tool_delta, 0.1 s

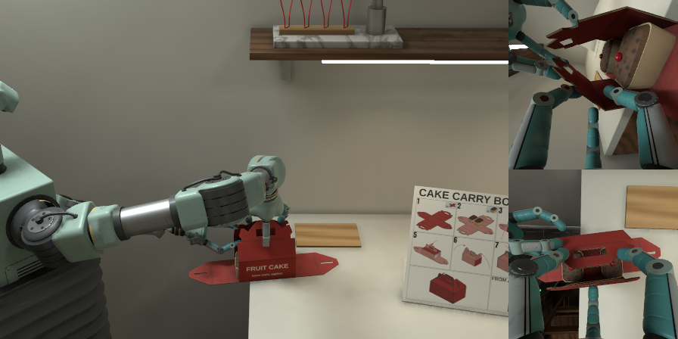R 27 965 1443, 0 92 38, 87 19 -45, 80, tips 0 -49 147, 42 24 147, -41 24 147. L -46 1019 1493, 99 14 -4, -13 75 -65, 37, tips 0 27 146, 22 -13 146, -23 -13 147. Base. Camera 1102, 0 48 88, 100 0 0

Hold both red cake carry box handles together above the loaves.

R499500513487477500499t500500500i500500500m500500501 L500500500500500500501t500500500i501501500m500500500 B500500500
